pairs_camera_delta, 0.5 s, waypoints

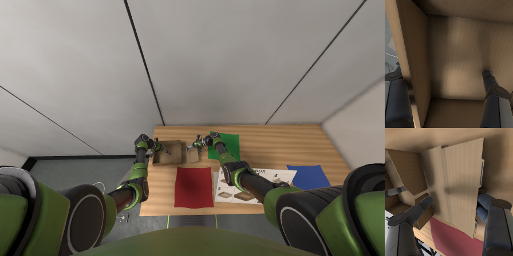R -6 181 1018, -47 53 71, 88 20 43, 60, tips 0 -39 145, 12 39 146, -12 39 147. L -254 209 1021, 1 57 82, 100 -7 4, 126, tips 0 75 146, 12 -73 147, -12 -73 147. Base. Camera 979, 0 -56 -83

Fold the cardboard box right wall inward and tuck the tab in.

R: position x=+0 y=+0 z=+0 rotation rx=-0.1 ry=+0.1 rz=-0.1 grip=-2 thumb thumb_x=+0 thumb_y=+0 thumb_z=+0 index index_x=+0 index_y=-2 index_z=+1 middle middle_x=+0 middle_y=-2 middle_z=+1 | L: position x=-4 y=+7 z=+8 rotation rx=-0.1 ry=+0.2 rz=-0.1 grip=-7 thumb thumb_x=+0 thumb_y=-1 thumb_z=+0 index index_x=+0 index_y=+0 index_z=+0 middle middle_x=+0 middle_y=+0 middle_z=+0 | base forward=+0 left=+0 turn_left=+0.0
